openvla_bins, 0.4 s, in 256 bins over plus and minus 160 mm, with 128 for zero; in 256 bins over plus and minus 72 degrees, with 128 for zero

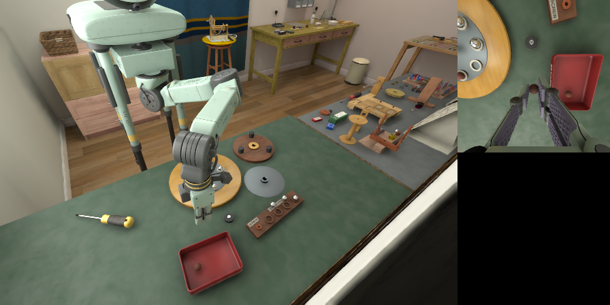R -76 174 586, -3 74 68, 39 63 -67, 16. Base. Camera 619, 2 -74 -67

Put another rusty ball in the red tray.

137 172 89 128 128 128 21 128 128 128
